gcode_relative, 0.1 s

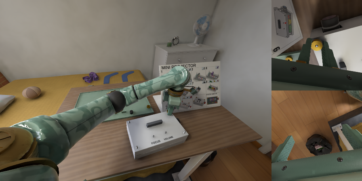R 401 -442 981, 0 0 -100, -56 83 0, 110. L 593 119 882, 0 0 -100, -92 -39 0, 24. Base. Head 36 35. Camera 184 51 1283, 66 47 -58, 58 -81 0

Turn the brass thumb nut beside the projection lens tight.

T2 G91 G1 X-0.3 Y0.6 Z-0.3 A0.1 B-0.2 C-0.1 S17.6
